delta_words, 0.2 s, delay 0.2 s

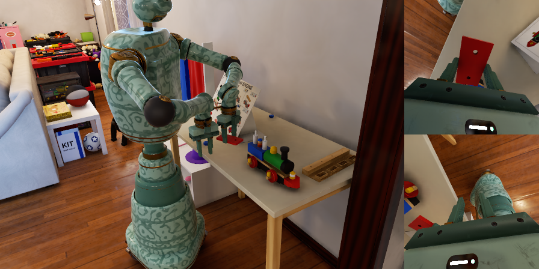R -25 599 1101, 1 100 0, -91 0 -40, 34. L 85 608 1242, 0 100 0, 66 0 75, 57. Base. Camera 711, -3 43 90, 100 6 0

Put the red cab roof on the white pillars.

R right 0 tipaway 0 L right 54 up 68 near 66 cw 16 close 10 B500500500
